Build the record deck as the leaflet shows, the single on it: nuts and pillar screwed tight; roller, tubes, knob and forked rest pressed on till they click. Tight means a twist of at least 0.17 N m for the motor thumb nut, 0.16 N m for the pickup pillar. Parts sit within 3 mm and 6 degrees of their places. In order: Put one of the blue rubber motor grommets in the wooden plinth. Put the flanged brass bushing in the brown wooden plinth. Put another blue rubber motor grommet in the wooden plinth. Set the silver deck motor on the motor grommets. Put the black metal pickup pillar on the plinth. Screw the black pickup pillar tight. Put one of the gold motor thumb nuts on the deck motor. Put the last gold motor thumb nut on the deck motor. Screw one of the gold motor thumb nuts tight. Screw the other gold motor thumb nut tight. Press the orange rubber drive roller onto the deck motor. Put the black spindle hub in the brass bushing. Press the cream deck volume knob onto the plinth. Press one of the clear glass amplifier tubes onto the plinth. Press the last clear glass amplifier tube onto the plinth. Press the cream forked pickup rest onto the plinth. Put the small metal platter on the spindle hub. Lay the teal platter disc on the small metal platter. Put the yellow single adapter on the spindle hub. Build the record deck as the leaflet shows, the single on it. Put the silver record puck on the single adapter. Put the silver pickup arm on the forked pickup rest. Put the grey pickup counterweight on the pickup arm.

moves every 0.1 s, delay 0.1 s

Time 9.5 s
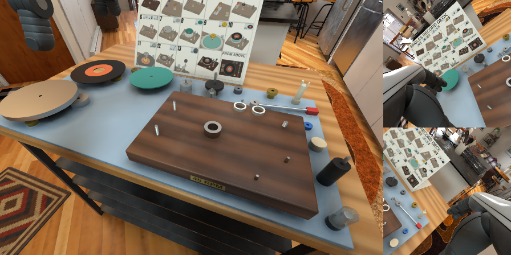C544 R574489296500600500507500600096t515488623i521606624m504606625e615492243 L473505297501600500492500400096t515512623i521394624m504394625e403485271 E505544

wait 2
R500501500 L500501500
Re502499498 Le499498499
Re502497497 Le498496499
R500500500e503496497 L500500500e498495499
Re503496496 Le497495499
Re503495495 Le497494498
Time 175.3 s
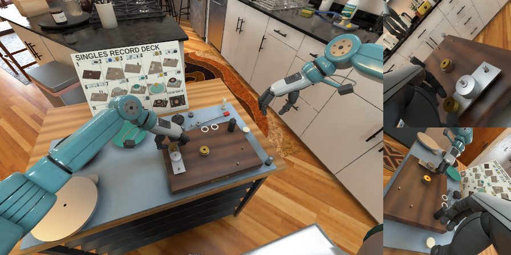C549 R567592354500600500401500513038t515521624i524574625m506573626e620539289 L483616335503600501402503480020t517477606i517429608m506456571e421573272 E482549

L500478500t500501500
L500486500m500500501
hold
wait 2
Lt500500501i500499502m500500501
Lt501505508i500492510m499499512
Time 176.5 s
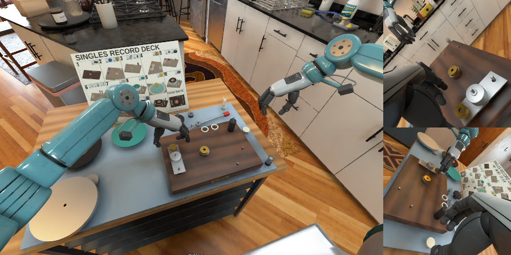C549 R567592354500600500401500513038t515521624i524574625m506573626e620539289 L483610335503600501402503480089t518507624i520396624m505411626e420571273 E482549

Lt498503499
Lm500493499
hold
hold
hold
L500491500t500498501i500501501m500502500
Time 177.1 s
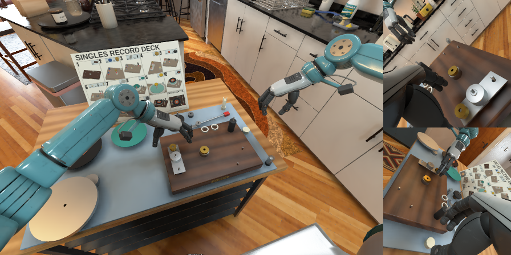C549 R567592354500600500401500513038t515521624i524574625m506573626e620539289 L483610335503600501402503481096t515512623i524394624m506394625e420571273 E482549

L498482498
L489485490500496501500e481496494
L479493479500491501500
R500500500 L470500469500486500500
L464503463500484500500
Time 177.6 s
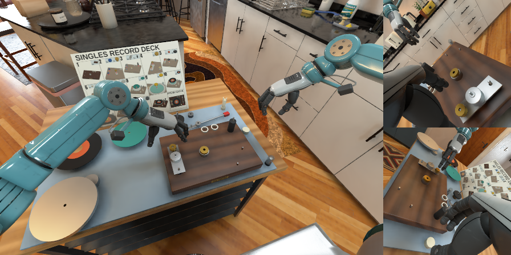C549 R567592354500600500401500513038t515521624i524574625m506573626e619539289 L477605329502600501404502472096t515510624i524397625m506395625e407572267 E482549

L461504461499483500500
L461505461499483500500
L461506461499483500500
L461507461499483500500
L461508461499483500500
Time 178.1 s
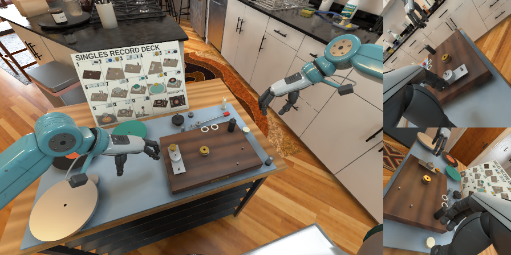C549 R567592354500600500401500513038t515521624i524574625m506573626e619539289 L456607308501600502418502442096t515510624i524398625m506395625e386575240 E482549

L461509461499483500500
L462510461499483501500
L463510462499484501500
L466511466499485500500
L470512471499487500500
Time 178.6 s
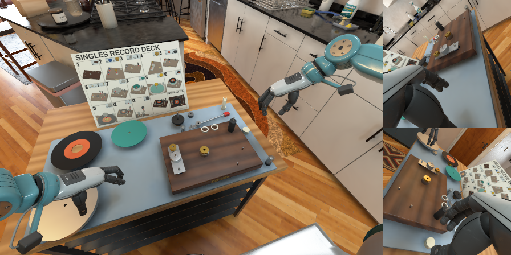C549 R567592354500600500401500513038t515521624i524574625m506573626e619539289 L435612287500600501440501420096t515510624i524398625m506395625e373565210 E482549

L478512479499491500500
L486512486499494500500
L493508493
hold
hold
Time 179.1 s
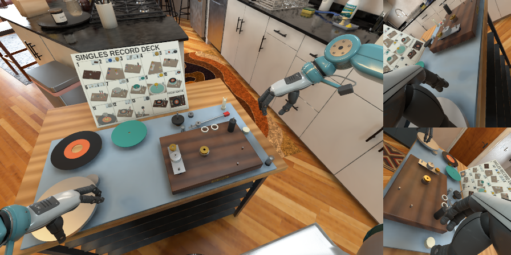C549 R567592354500600500401500513038t515521624i524574625m506573626e619539289 L426618279500600500451500413096t515510624i524398625m506396625e371558201 E482549

hold
L501505500
L501511500
L500514500500500501500
L500513501
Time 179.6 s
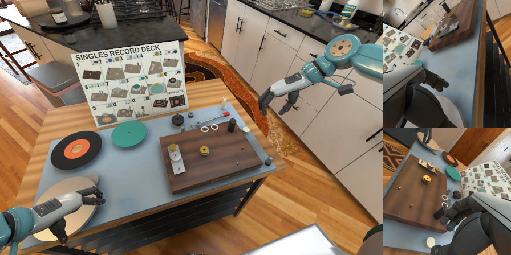C549 R567592354500600500401500513038t515521624i524574625m506573626e619539289 L426621279500600500451500413096t515510624i524398625m506396625e371560201 E482549

L501511500
L500508500
L497505502
L494502503
L493500504
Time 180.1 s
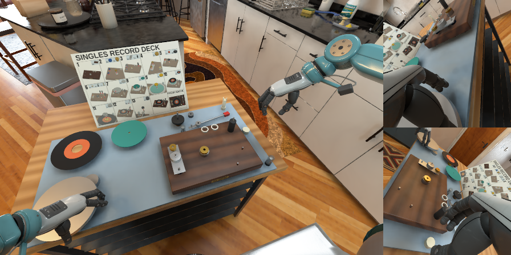C549 R567592354500600500401500513038t515521624i524574625m506573626e619539289 L425625280499600500451500413096t515510624i524398625m506396625e372562202 E482549

L492499504
L492500504t499500500
L491500504t497500500
L492500503
L491500504
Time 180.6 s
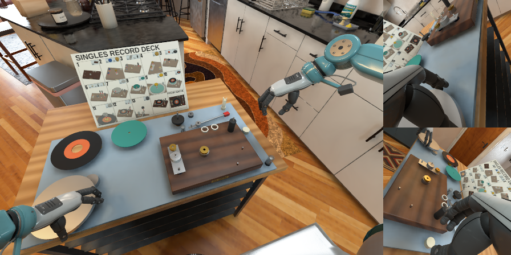C549 R567592354500600500401500513038t515521624i524574625m506573626e619539290 L422625281500600500451500413096t516511624i524398625m507395625e371560202 E482549

L492500504t498500500m499501500
L491500504
L492500504t498500500
L492500504
L492500503t498499500
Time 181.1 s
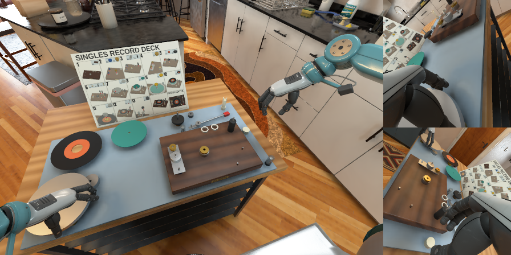C549 R567592354500600500401500513038t515521624i524574625m506573626e619539290 L418625283500600500451500413096t515511623i524398625m507395625e371559202 E482549

L492500503
L492500504
L493500504
Lm499502500
Lm499502501
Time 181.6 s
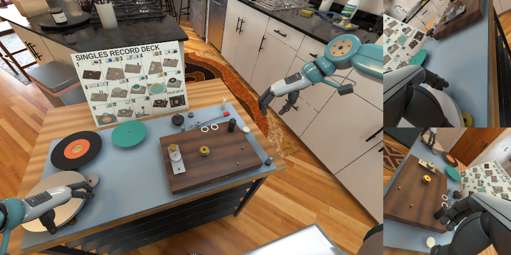C549 R567592354500600500401500513038t515521624i524574625m506573626e619539289 L414625285500600500451500413096t515511623i524398625m506395625e371558202 E482549

L499500500
hold
Lt499498500
L498500500
L498500501
L497500501t499499500
L498500501
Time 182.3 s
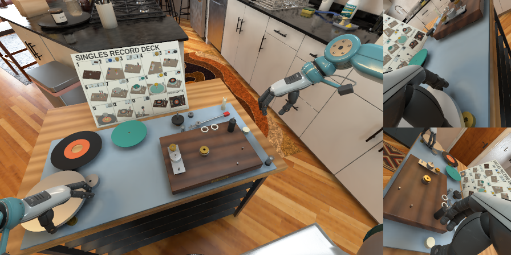C549 R567592354500600500401500513038t515521624i524574625m506573626e619539290 L414625285500600500451500413096t515510623i524397625m506395626e371558202 E482549

hold
hold
L503499499m500502500
L506498497t499497500
L505498497t500496501
Lt501501501m500499500
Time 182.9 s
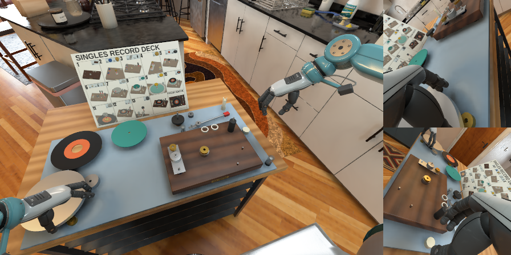C549 R567592354500600500401500513038t515521624i524574625m506573626e619539289 L415624284499600500451500413096t514508623i524397625m506397626e371558202 E482549

Lt501503500
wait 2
Rt501496501i499504501m500496498
Rt500486502i496515502m499482487
Rt500476501i495522501m499473469
Rt500474497i495525497m500477460
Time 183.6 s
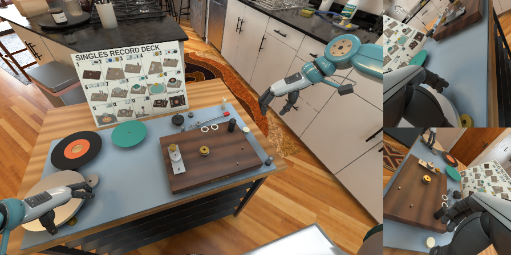C549 R567592354500600500401500513046t515511626i522585627m505560617e619539289 L415624284499600500451500413096t515510623i524397625m506396626e371558202 E482549

Rt500481496i494516496m501489468
Rm501497483
Ri498503499
Rm500501495
hold
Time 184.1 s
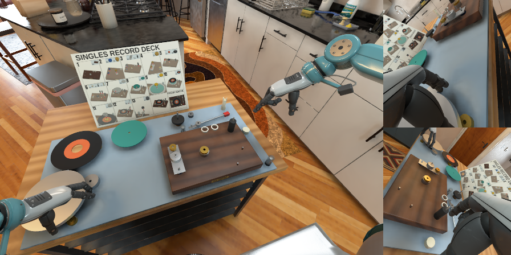C549 R567592354500600500401500513071t515488623i515606624m506543577e619539289 L415624284499600500451500413096t515510623i524397625m506396626e371558202 E482549

R498500499t501508502i500497501 L500498500
R490501495501498500500t501514502i500492502 L501490501
R480502489503496500500t500516501i499489501 L501479503500501500500
R468503483504494500500t500512500i500488501 L502468508500503500500
R460503479506493499500t500510500i500489500 L504460515500506500500
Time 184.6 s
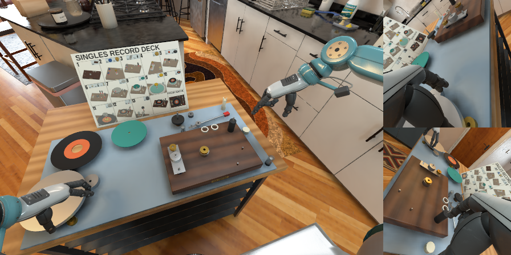C549 R561593351500600503400500509052t515503625i515595625m506544574e620539289 L416618285499600500450500414096t515510623i524397625m506396626e370555203 E482549

R454504476506492500500t500512500i500488500 L507458524500509500500
R451504474506491500500t500514500i500489500 L509460531500511500500
R450504474506491501500t500511500i500489500 L510465535500513499500
R450504474507491501500t500507500i500489500e488504515 L510471534500513499500
R451505474507491501500t501506499i501492499m500500499e485504518 L509479530500511500500
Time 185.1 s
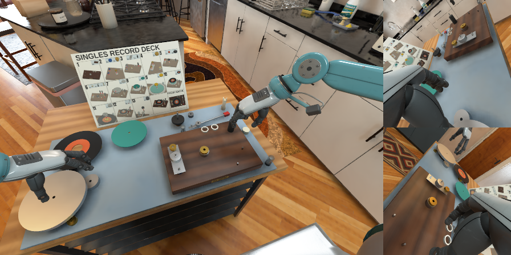C549 R536595338499599514400500494026t515520625i515577626m506544574e616541294 L420597300500600500434500425096t515510623i524397625m506396626e372561222 E482549

R451504474506491501500t500498500i500498500m500499500 L507487524500509500500
R451505474506491502500t500502499i500496499 L503494513500505500500
R451505474506491502500t500513497i501485497m500500498 L501498504
R451505474507491502500t500501500i500499500m500501500
R451506474507491502500t500505500i500496500m500501500 L500500500
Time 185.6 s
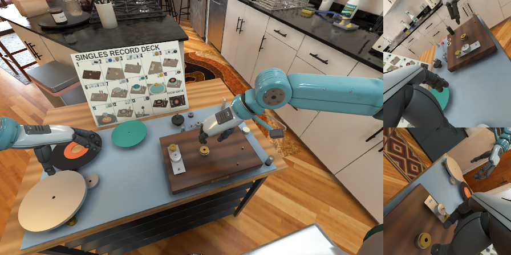C549 R509598324494596526403500477010t515529623i516564624m506543573e602547307 L422592308500600500426500432096t515510623i524397625m506396626e375562231 E482549

R451507474506491502500t500493502i499507502m500500502e460513523
R451507474506491503500i499504501e457513521
R451506474506491503500
R451507474506491503500t500498500
R451507475506491503500
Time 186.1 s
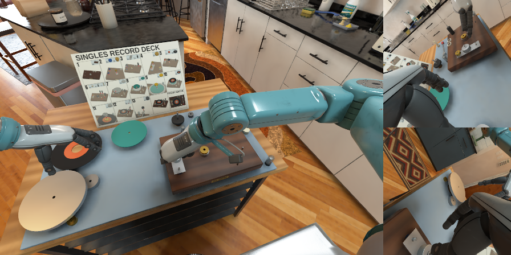C549 R482601311485593535408500461019t515523625i515570626m506543575e578555317 L422592308500600500426500432096t515510623i524397625m506396626e375562231 E482549

R452508475506491503500
R452508474506491504500
R452508474506491504500
R452509474506491504500
R452510475505491504500
